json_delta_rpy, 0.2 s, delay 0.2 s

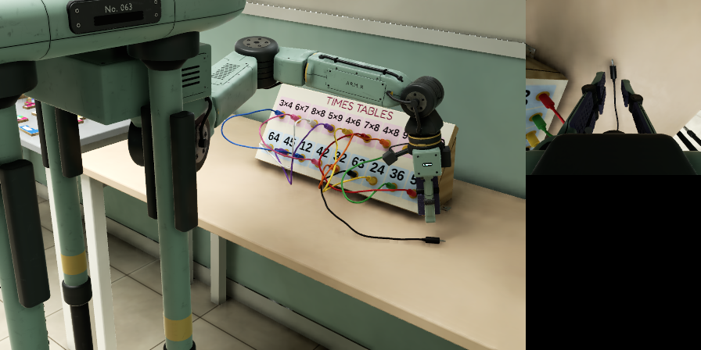R 671 -295 77, 9 -17 -98, -87 -49 0, 26. Base. Camera -420 -721 636, 71 57 -40, 64 -77 3

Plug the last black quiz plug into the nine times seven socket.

{"arm": {"position": {"x": 0.4, "y": 0.8, "z": -20.9}, "rotation": {"roll": 0.0, "pitch": 0.1, "yaw": 1.1}}}
